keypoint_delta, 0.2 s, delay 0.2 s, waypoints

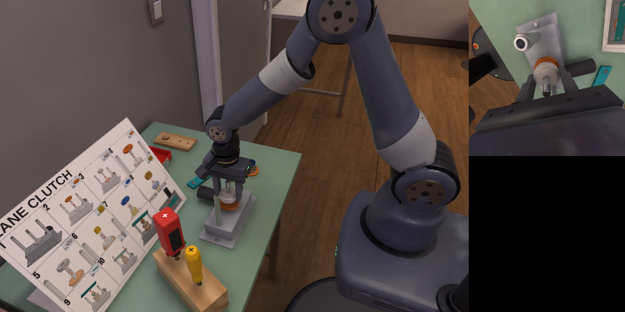R -33 633 608, 1 100 -1, -93 1 37, 49. Base. Camera 1533, -2 64 77, 100 3 0

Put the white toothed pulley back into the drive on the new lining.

R501514500489500504508500496 B500500500
